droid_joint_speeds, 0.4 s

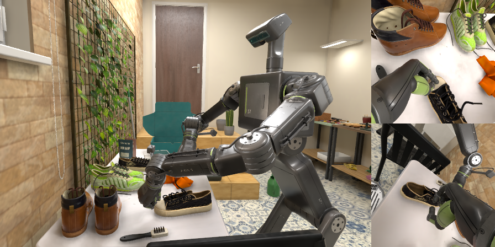R joints 34 47 -58 127 49 -62 -1, 353 -84 128, 8 -2 -100, 40 92 1, 5, tips 18 33 106, 18 62 108, 7 43 74, -10 41 66, -22 39 59. L joints 59 21 -80 63 95 -52 35, 499 -11 69, -57 -51 -64, -82 29 49, 0, tips 10 -47 121, 21 -47 124, 6 -44 69, -10 -41 61, -21 -40 55. Torso joints 452. Base. Camera 643 811 467, -29 -95 -13, -96 29 2

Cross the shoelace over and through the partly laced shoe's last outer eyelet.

[0.07, 0.01, 0.00, -0.09, 0.28, 0.01, -0.20, 0.95, 0.000, 0.000, 0.000, 0.000, 0.000, 0.000, 0.000, 0.000, 0.000, 0.000, 0.000, 0.000, 0.000, 0.000, 0.000, 0.00, 0.00, 0.00, 0.01, 0.00, 0.00, 0.01, 1.00, 0.000, 0.000, 0.000, 0.000, 0.000, 0.000, 0.000, 0.000, 0.000, 0.000, 0.000, 0.000, 0.000, 0.000, 0.000, 0.000, 0.000, 0.000, 0.000]
